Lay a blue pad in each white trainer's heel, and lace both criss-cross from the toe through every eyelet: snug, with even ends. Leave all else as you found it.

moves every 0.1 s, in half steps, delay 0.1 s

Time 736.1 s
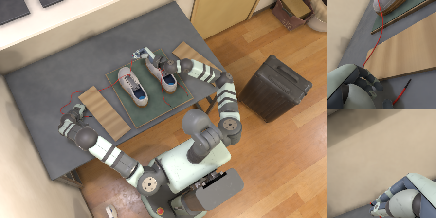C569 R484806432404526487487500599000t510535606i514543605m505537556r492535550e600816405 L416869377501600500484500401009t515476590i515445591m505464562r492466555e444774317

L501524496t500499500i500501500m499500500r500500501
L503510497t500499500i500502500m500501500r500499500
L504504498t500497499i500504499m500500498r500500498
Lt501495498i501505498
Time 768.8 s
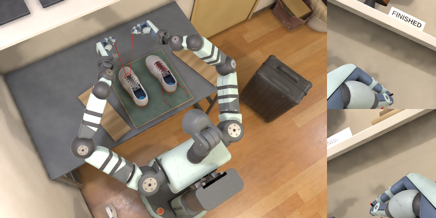C569 R486755433404526489488500599000t510535606i514543605m505537557r492535550e591777405 L466754421553526581584500445000t512464605i514456606m506463557r492465550e443765307

R503484497 L503482497
R501486498 L503484497
R501490498
L501496498
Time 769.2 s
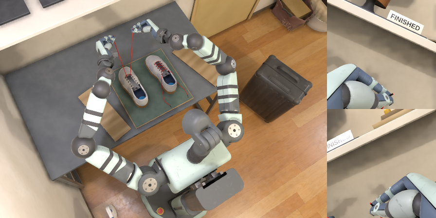C569 R486752433404526489488500599000t510535606i514543605m505537557r492535550e591776405 L466751421553526581584500445000t512464605i514456606m506463557r492465550e444763308

hold
hold
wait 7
R503496497 L501494496
R503492497 L501492496
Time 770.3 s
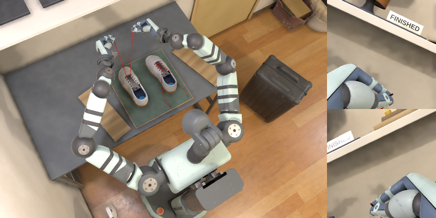C569 R486752433404526489488500599000t510535606i514543605m505537557r492535550e591776405 L466750421553526581584500445000t512464605i514456606m506463557r492465550e444763308

L503492497
hold
hold
L501498498
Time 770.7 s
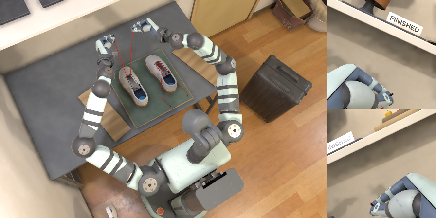C569 R486751433404526489488500599000t510535606i514543605m505537557r492535550e590775404 L466750421553526581584500445000t512464605i514456606m506463557r492465550e444762308

hold
R501496498
R501494498 L503496497
hold
R503498497 L500496497
R503502497 L491502505
